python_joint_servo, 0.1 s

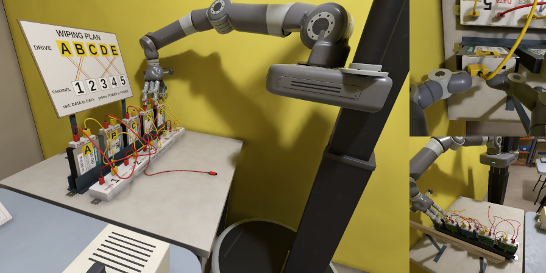R joints 8 78 29 39 -61 91 -123, 777 8 191, -14 -7 -99, -33 94 -2, 16, tips 0 -19 156, 30 94 176, 0 20 162, -30 95 177. Torso joints 863. Base. Camera -53 755 454, 52 -76 -39, -80 -59 8
arm.servo_j([0.131, 1.367, 0.511, 0.686, -1.057, 1.589, -2.152])
arm.gripper.move(0.016)
arm.move_thumb(0.000, -0.019, 0.156)
arm.move_index(0.030, 0.094, 0.176)
arm.move_middle(0.000, 0.020, 0.162)
arm.move_ring(-0.030, 0.095, 0.177)
torso.move(0.863)
base.move(0.000, 0.000, 0.000)

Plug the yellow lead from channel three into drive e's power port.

arm.servo_j([0.131, 1.371, 0.509, 0.682, -1.056, 1.590, -2.157])
arm.gripper.move(0.001)
arm.move_thumb(0.000, -0.003, 0.148)
arm.move_middle(0.000, -0.012, 0.141)
arm.move_ring(-0.030, 0.094, 0.177)
base.move(0.000, 0.000, -0.001)
